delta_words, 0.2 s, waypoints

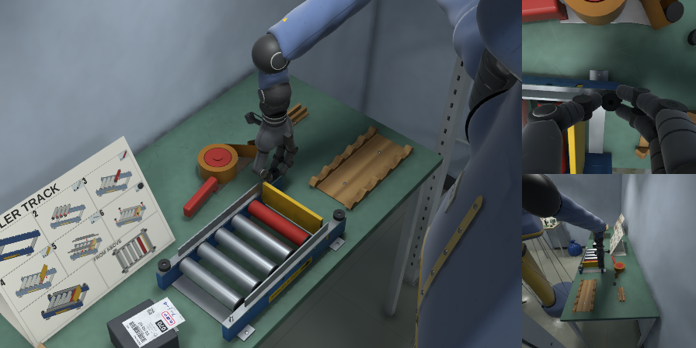R 41 1367 1334, 0 100 1, 65 -1 76, 18, tips 0 -21 175, 15 19 177, -15 21 177. Base. Camera 1460, 0 72 70, 100 -1 0

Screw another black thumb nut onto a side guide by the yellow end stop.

R left 1 down 1 away 1 cw 25 close 14t500513495i500491497m500489496 B500500500
